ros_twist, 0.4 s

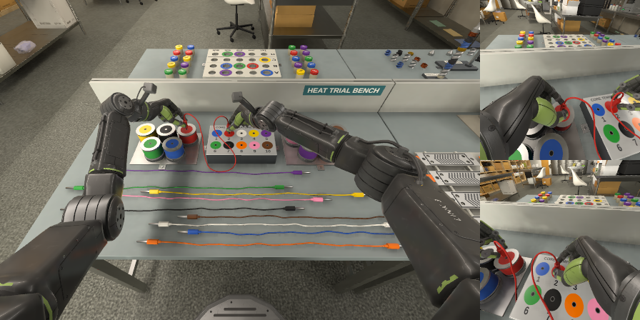R 677 37 86, 8 62 -78, 99 -10 3, 4, tips 14 34 124, 16 61 125, 6 45 62, -10 43 56, -22 42 50. L 687 198 99, 5 -63 -77, -100 -8 0, 5, tips 15 -31 124, 16 -58 126, 7 -45 63, -10 -44 56, -22 -42 51. Base. Head 0 50. Camera 102 1 590, 64 0 -77, 0 -100 0

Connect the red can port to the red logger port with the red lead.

right_twist: {linear: {x: -0.006, y: 0.044, z: 0.036}, angular: {x: 0.00, y: 0.00, z: 0.00}}
right_gripper: {position: 0.016}
right_thumb: {thumb_x: 0.002, thumb_y: -0.018, thumb_z: 0.000}
right_index: {index_x: -0.003, index_y: 0.015, index_z: 0.002}
right_middle: {middle_x: 0.000, middle_y: -0.003, middle_z: 0.019}
right_ring: {ring_x: 0.000, ring_y: -0.007, ring_z: 0.020}
right_little: {little_x: 0.002, little_y: -0.007, little_z: 0.015}
left_twist: {linear: {x: -0.008, y: -0.045, z: 0.043}, angular: {x: -0.01, y: 0.00, z: 0.00}}
left_gripper: {position: 0.016}
left_thumb: {thumb_x: 0.000, thumb_y: 0.012, thumb_z: 0.001}
left_index: {index_x: -0.002, index_y: -0.025, index_z: 0.000}
left_middle: {middle_x: 0.000, middle_y: 0.004, middle_z: 0.023}
left_ring: {ring_x: 0.001, ring_y: 0.007, ring_z: 0.018}
left_little: {little_x: -0.001, little_y: 0.006, little_z: 0.016}
cmd_vel: {linear: {x: 0.000, y: 0.000}, angular: {z: 0.000}}
head: {pan: 0.00, tilt: 0.00}
